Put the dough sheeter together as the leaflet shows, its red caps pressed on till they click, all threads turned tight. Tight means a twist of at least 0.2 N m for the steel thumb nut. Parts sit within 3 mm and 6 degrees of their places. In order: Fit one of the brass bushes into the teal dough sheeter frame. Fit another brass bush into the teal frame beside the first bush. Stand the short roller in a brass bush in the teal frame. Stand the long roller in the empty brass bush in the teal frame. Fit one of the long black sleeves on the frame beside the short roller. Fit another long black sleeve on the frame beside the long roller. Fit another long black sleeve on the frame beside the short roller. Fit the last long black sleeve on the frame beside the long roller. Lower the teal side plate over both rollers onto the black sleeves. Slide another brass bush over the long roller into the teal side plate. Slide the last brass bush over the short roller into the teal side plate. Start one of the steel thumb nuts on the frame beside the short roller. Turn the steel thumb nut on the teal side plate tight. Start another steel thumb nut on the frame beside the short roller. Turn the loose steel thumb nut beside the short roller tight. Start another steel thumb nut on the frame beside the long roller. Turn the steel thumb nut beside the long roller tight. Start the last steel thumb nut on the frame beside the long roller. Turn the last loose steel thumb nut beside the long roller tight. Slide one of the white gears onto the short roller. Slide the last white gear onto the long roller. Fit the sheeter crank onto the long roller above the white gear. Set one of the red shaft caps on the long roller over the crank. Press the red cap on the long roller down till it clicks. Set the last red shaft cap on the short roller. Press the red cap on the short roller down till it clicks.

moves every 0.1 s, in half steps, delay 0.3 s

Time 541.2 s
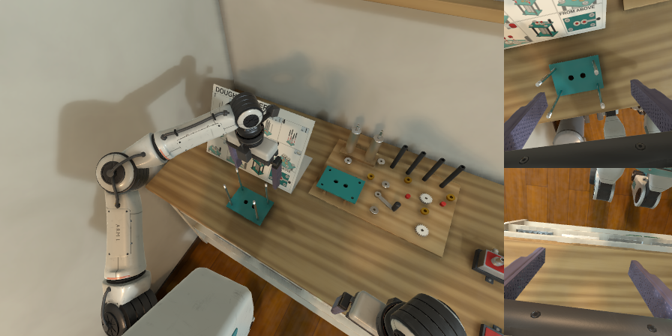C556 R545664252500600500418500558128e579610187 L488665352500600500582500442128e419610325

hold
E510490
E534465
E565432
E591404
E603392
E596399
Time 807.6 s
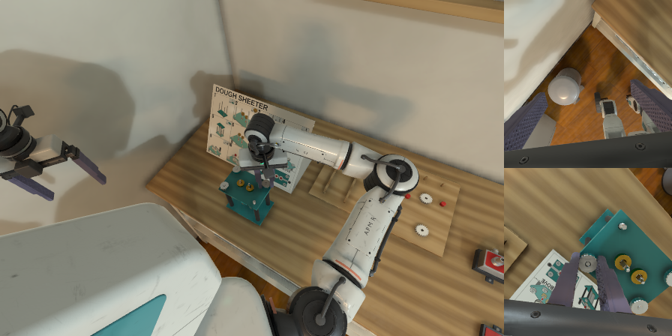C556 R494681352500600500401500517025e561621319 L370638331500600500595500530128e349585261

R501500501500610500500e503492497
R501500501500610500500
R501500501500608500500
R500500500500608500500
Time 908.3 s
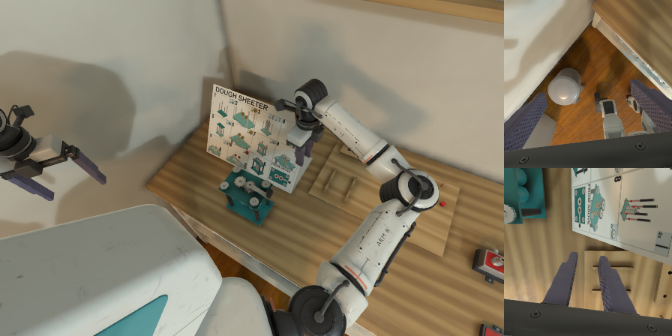C556 R528674371500600500565500576032e570625312 L370638331500600500595500530128e350585261

R602522506500512500500
R600522502501512499500
R599524495501510499500
R599526489501510499500
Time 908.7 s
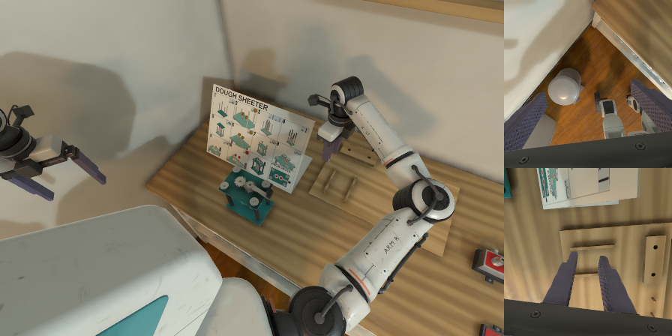C556 R553679375500600499572501569032e577626305 L370638331500600500595500530128e350585261

R600528484501512499500
R597530478500512500500
R596532474500512500500
R592534469500510497500
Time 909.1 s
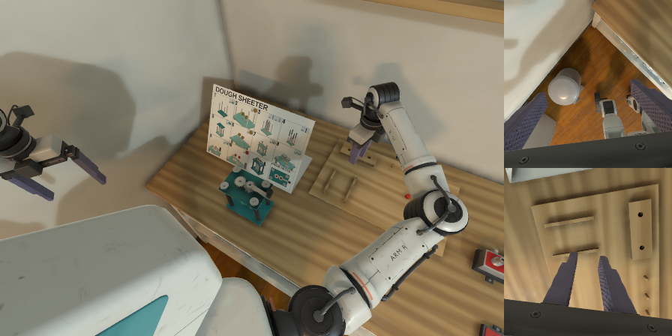C556 R576685374500600500578500563032e581628298 L370638331500600500595500530128e350585261

R589538466500510497500
R588540462500512500500
R582546456500512500500
R575552455501510499500
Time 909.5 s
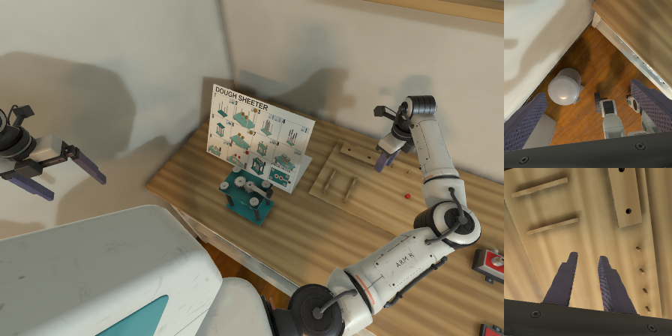C556 R594691368500600500583500556032e583629294 L370638331500600500595500530128e350585261

R564554460501508499500
R544554470
R525546482500502500500
R510534493
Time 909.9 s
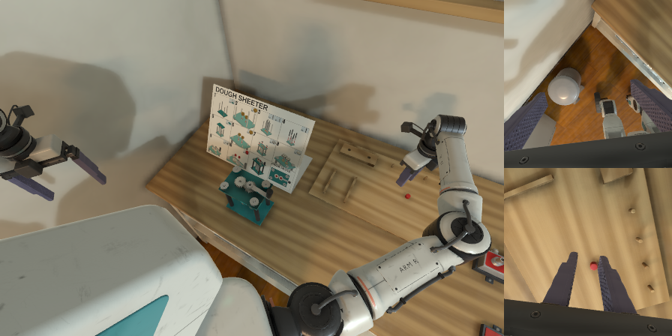C556 R615703358500600500587500548032e586630288 L370638331500600500595500530128e350585261

R501522499
hold
hold
hold
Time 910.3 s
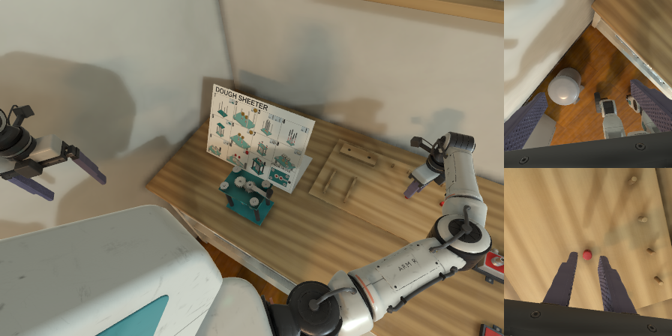C556 R619712354500600500588500547032e586631288 L370638331500600500595500530128e350585261

hold
R500512500
R499522499499500499500
R497524500
R499522501
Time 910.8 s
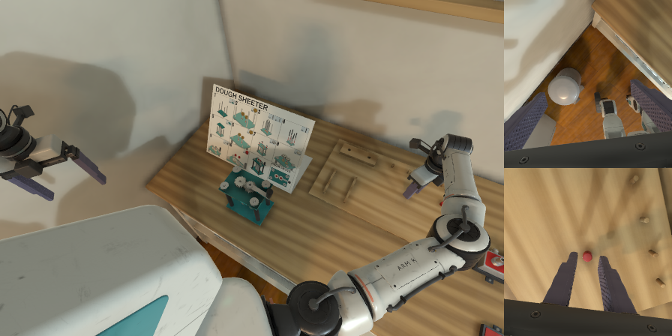C556 R619713355500600500588500547032e586631289 L370638331500600500595500530128e350585261

R501516501
R500510500
hold
hold
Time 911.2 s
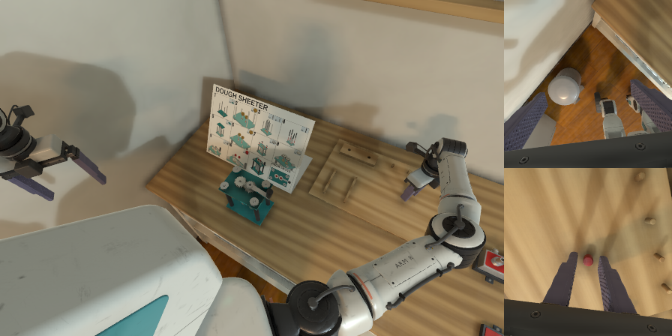C556 R619718354500600500588500547032e585632290 L370638331500600500595500530128e350585261

R500500500
hold
R500500500500500500468
hold
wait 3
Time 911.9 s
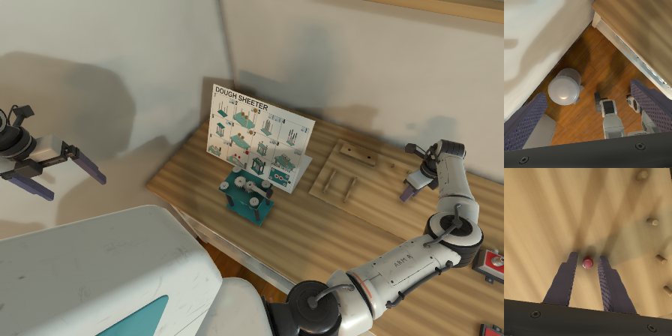C556 R619719354500600500588500547032e585633290 L370638331500600500595500530128e350585261

hold
R500498500
R500488500
R497472500
R489456502
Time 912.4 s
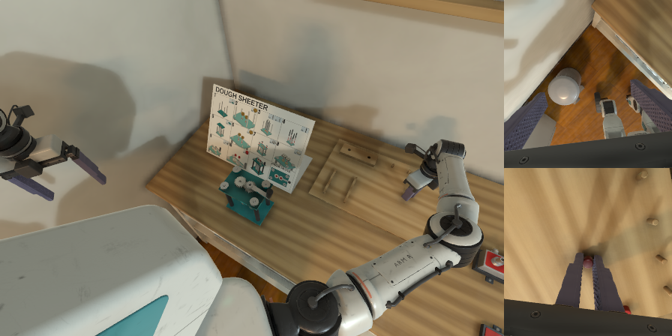C556 R619719354500600500588500547015e585633290 L370638331500600500595500530128e350585261

R478442509
R457434515
R436432519
R423436520
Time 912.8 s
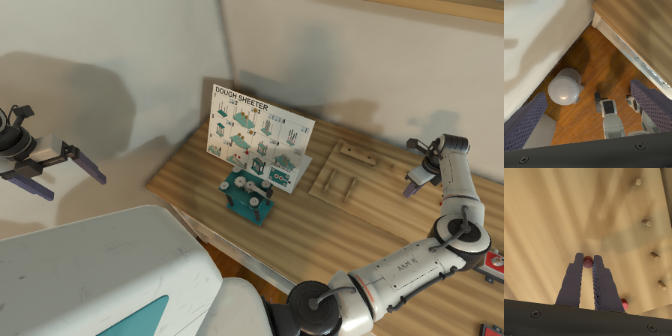C556 R618711355501600500588500547015e586631288 L370638331500600500595500530128e350585261

R416444521
R412450519
R409456517
R406460514
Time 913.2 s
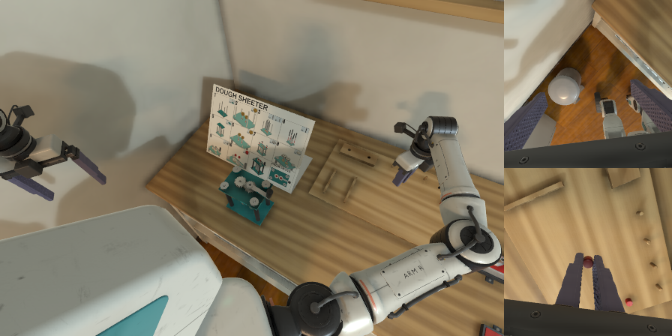C556 R603697359501600500588499547015e587629285 L370638331500600500595500530128e350585261

R405462512
R402464509
R402468506
R401470505e486490526 Le500500500
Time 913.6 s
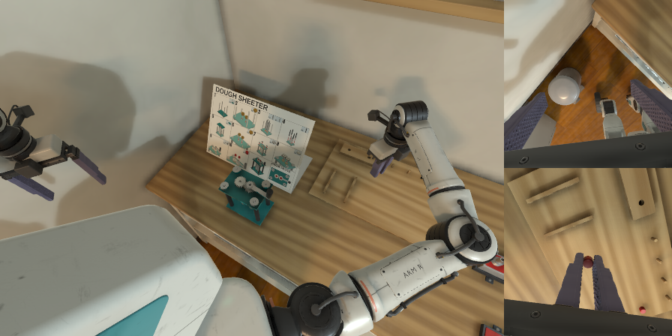C556 R582687363501600500588499547015e586629288 L370638331500600500595500530128e350585261

R401470502
R401470499
R400476495
R398476494500500503500
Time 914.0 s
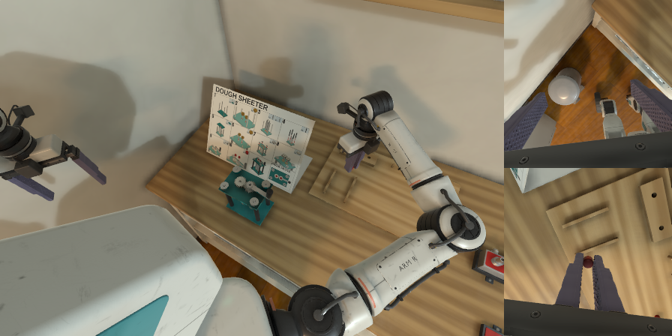C556 R560679364501600500588499547015e584628293 L370638331500600500595500530128e350585261

R400476492
R399478488
R399482485
R400484484
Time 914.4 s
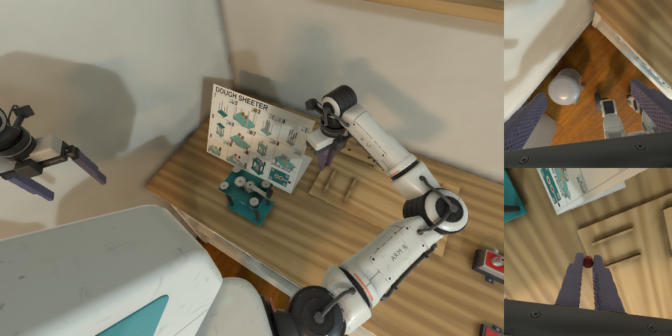C556 R535673363500600500588500547015e577626304 L370638331500600500595500530128e350585261

R400484481e459484541
R400486475
R402488474
R402492471
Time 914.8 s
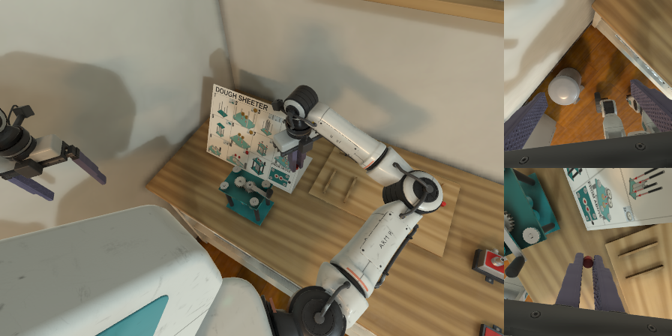C556 R515669359501600500588500547015e571625311 L370638331500600500595500530128e350585261

R405496468
R419502469
R439508475
R464516485
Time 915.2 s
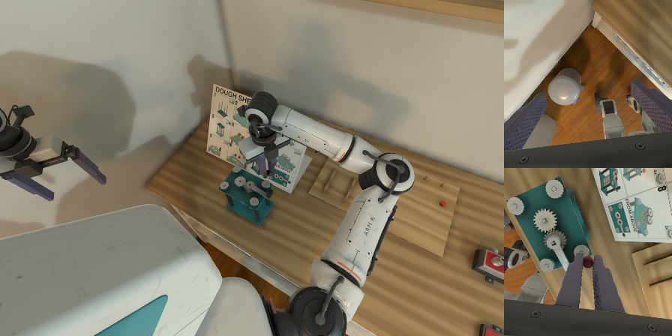C556 R491667352501600500588499547015e556621323 L370638331500600500595500530128e350585261

R485518492
R496512496
R500504500
hold
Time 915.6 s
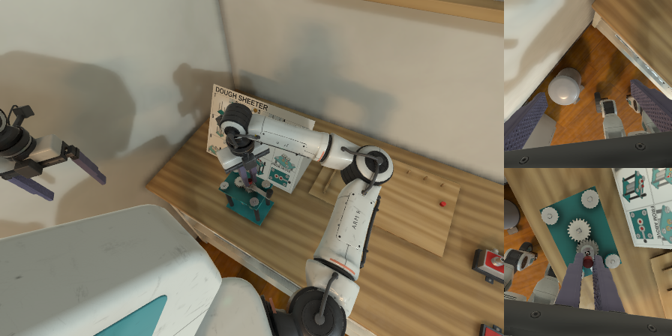C556 R481670348500600500588500547015e550622326 L370638331500600500595500530128e350585261

hold
R500504506
R498510510
R498512507
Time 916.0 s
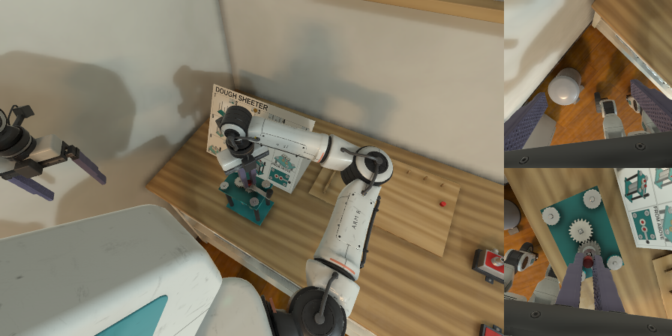C556 R481670348500600500588500547015e551622326 L370638331500600500595500530128e350585261

R499512501
R500512500
R500512500
R500510500
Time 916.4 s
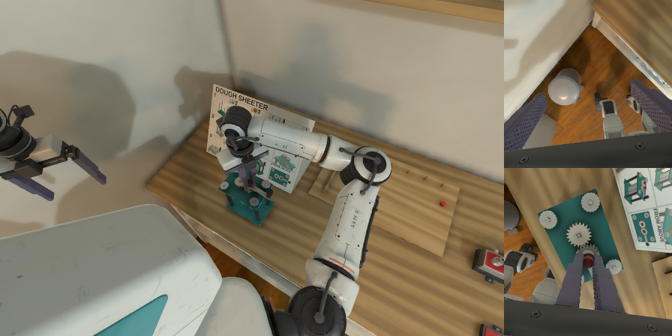C556 R481673350500600500588500547015e550623326 L370638331500600500595500530128e350585261

R500510500
hold
hold
hold
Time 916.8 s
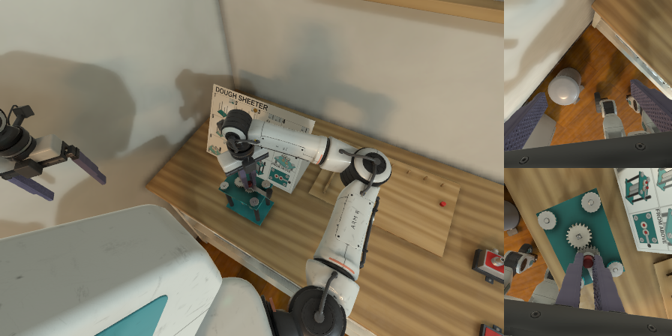C556 R481675350500600500588500547015e551624326 L370638331500600500595500530128e350585261

R500506500500500500510
hold
hold
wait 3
R500490500
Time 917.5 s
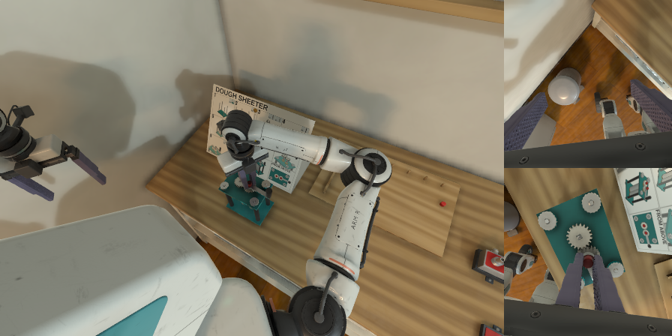C556 R481675350500600500588500547015e551624326 L370638331500600500595500530128e350585261

R500472500e499478499
R500470500e497482500
R500484500e496494501
hold
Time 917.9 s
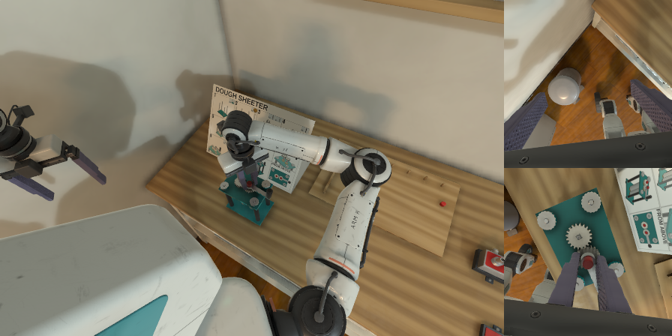C556 R481675350500600500588500547025e551624326 L370638331500600500595500530128e350585261

hold
hold
R500500500500500500475
hold
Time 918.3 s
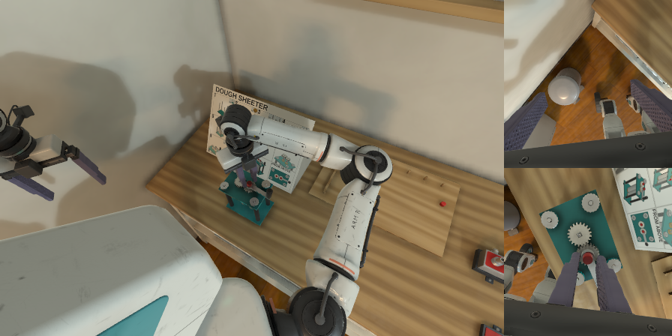C556 R481671350500600500588500547025e550621326 L370638331500600500595500530128e350585261

hold
hold
hold
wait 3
R500504500
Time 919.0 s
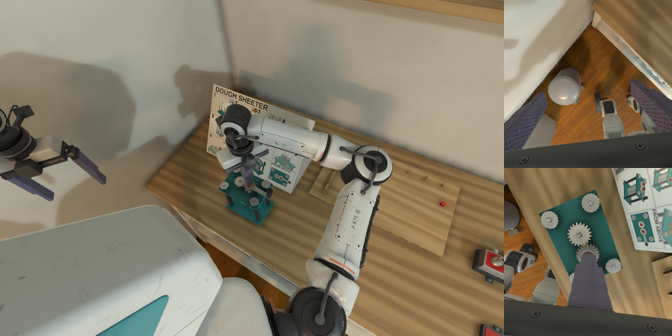C556 R481671350500600500588500547000e550621326 L370638331500600500595500530128e350585261

R500512500
R500516500
R500514500
R500516500
R499522501
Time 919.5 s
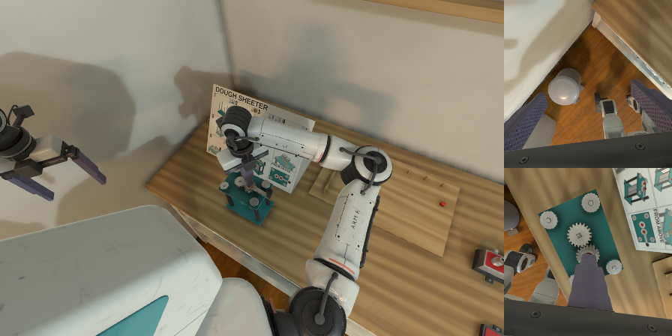C556 R481672350500600500588500547000e550622326 L370638331500600500595500530128e350585261

R499526501
R500530500
R500534500
R500536500
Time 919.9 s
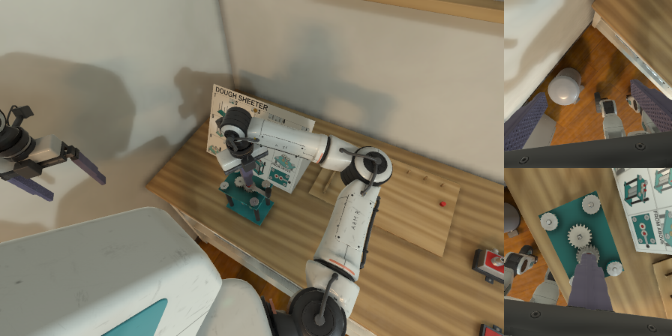C556 R480672350499600501588500547000e550622326 L370638331500600500595500530128e350585261

R500538500
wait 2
R501520499
R501502499
R500480500
R500462500
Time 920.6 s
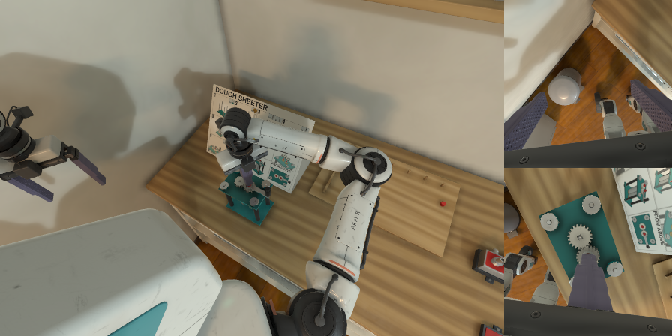C556 R480672350500600501588500547000e550622326 L370638331500600500595500530128e350586261

R501470499
hold
hold
R499500501
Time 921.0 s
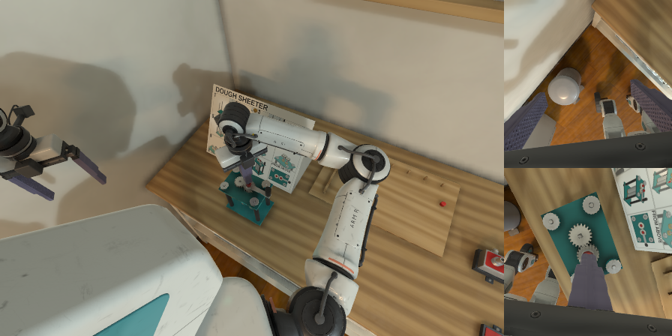C556 R480668350500600500588500547000e549621327 L370638331500600500595500530128e350586261

hold
R507500502500500500532
R520502506
R535504511500502500500
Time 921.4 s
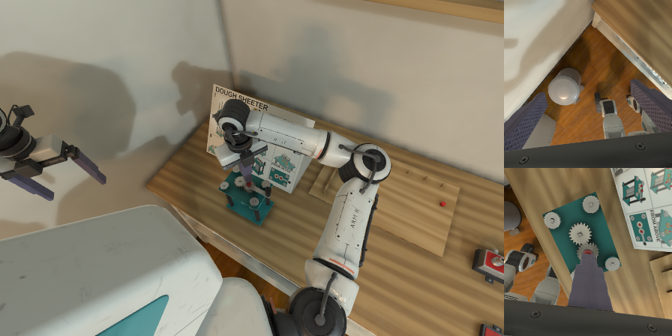C556 R480667350500600500588500547000e549620327 L370638331500600500595500530128e350585261

R552504515500504500500
R569506518503508500500
R586508521504512502500
R597510522504516502500
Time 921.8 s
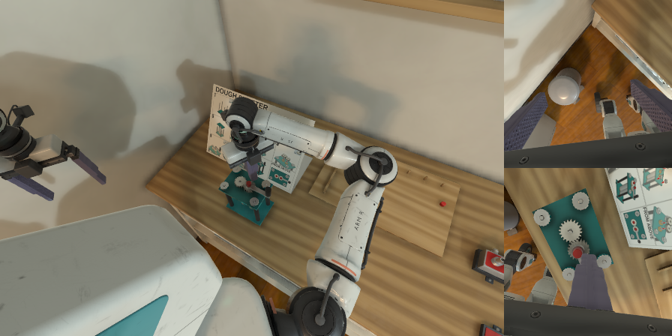C556 R488668352500600500589500546016e555621324 L370638331500600500595500530128e350585261

R600512519504518502500
R598512518504518502500
R599510515504520502500
R600510513506520500500
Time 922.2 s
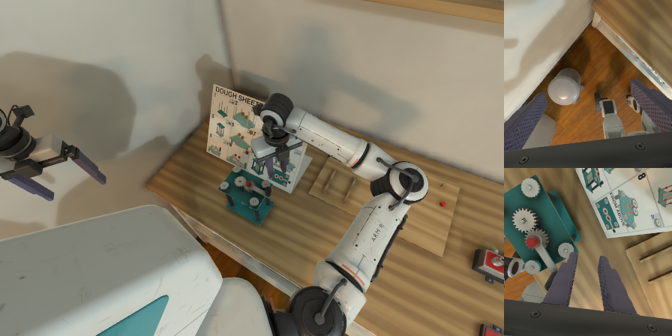C556 R509670357498600503594500535032e569624313 L370638331500600500595500530128e350585261

R600512511506518500500
R600514508504518499500
R600514508504520499500
R599514506506520500500
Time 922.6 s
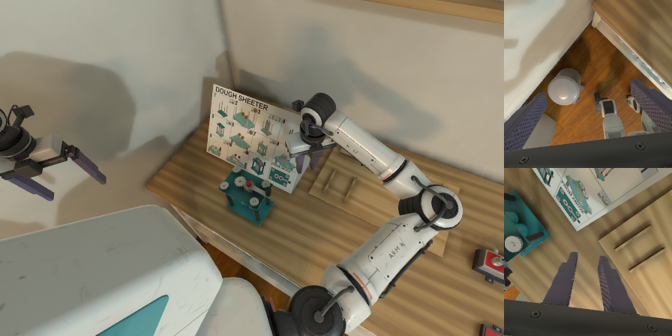C556 R528672360498600507597501523032e577626304 L370638331500600500595500530128e350585261

R602516504506518500500
R602516501504518499500
R600516499504520499500
R599516498507520499500
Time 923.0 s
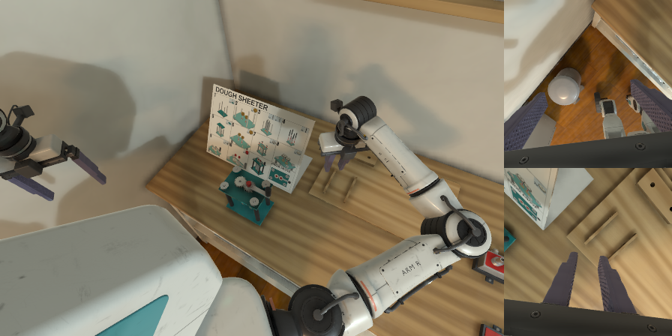C556 R553676361499599511600501506032e586628288 L370638331500600500595500530128e350585261

R599516495507518499500
R599518495504518499500e510506466
R599520492504520499500e507508472 Le501504501
R598522491506520497500e508504471
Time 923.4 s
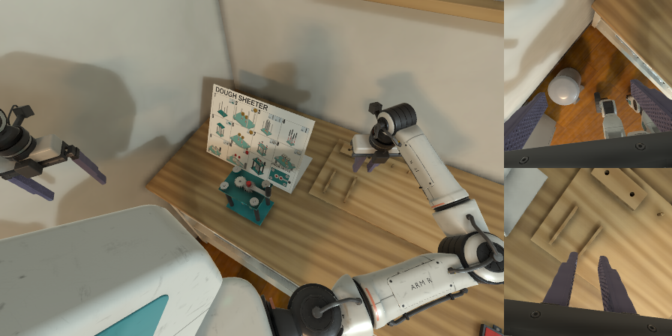C556 R576679361501599516600501492032e590628278 L370638331500600500595500530128e350585261

R599522489506518497500e507498472
R600524487506518497500e506500478
R597526484506520497500e505502482
R595530482504520499500e503502486
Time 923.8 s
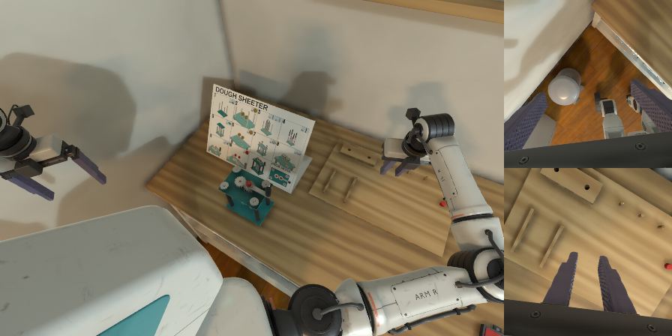C556 R598684359504598519597500477032e591629272 L370638331500600500595500530128e350586261

R595532482503518497500e502500493
R594534481504518496500e503500494
R591538478504520496500e500502497
R587544476504518496500e500502503
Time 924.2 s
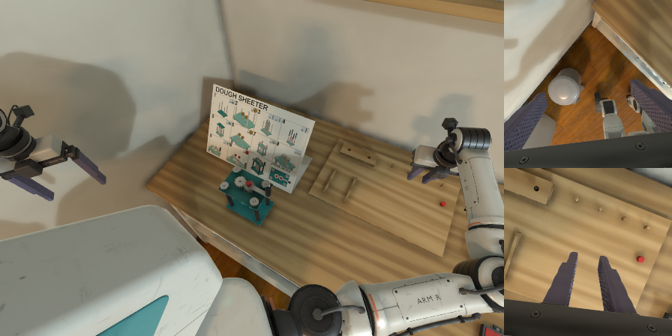C556 R617690355507598521593501464032e592629269 L370638331500600500595500530128e350586261

R582552476504516496500e498504510
R567556478503512497500
R546554485503508497500
R526546492
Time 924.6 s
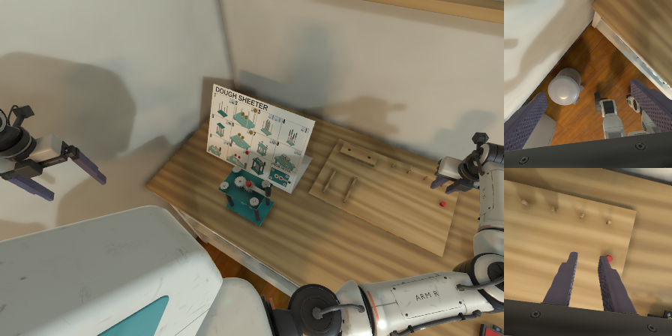C556 R637699350512597523588500452032e592629270 L370638331500600500595500530128e350586261

R510534496
R501520499
R500508500
hold
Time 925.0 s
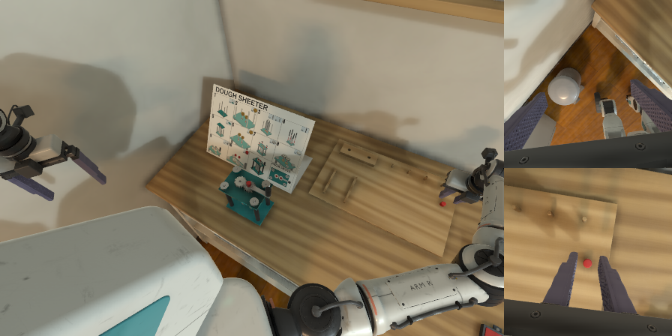C556 R647710347514596523585500447032e591630273 L370638331500600500595500530128e350586261

R500500500
hold
R500506500
R499518501500502500500
R500524503
